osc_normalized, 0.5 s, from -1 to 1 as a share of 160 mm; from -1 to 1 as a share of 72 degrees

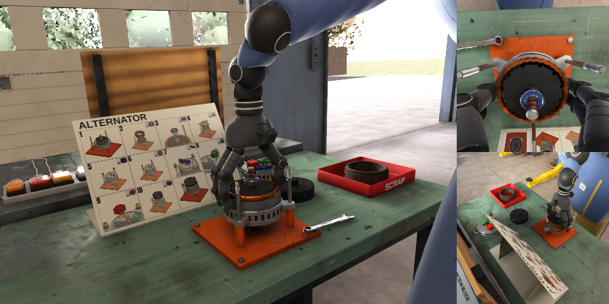R 543 106 923, 0 1 -100, 0 100 0, 119, tips 0 -73 177, 15 68 178, -15 69 178. Base. Camera -76 459 1207, 87 -42 -26, -45 -89 -6

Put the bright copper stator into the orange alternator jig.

[0.003, 0.000, 0.008, 0.000, 0.000, 0.000, -0.65, 0.000, -0.232, -0.003, 0.000, 0.190, -0.002, 0.000, 0.197, -0.002, 0.000, 0.000, 0.000]
